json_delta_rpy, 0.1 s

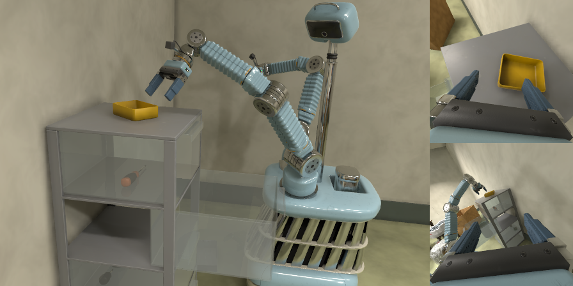R 365 -308 944, 50 86 -7, 84 -50 -19, 94. L 566 485 962, 41 57 -71, 81 -59 0, 94. Camera 198 1678 1175, 14 -95 -29, -99 -16 4

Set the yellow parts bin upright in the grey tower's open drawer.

{"left": {"position": {"x": 0.7, "y": 1.5, "z": -1.4}, "rotation": {"roll": -0.4, "pitch": 0.4, "yaw": 0.0}, "grip": 0.85}}
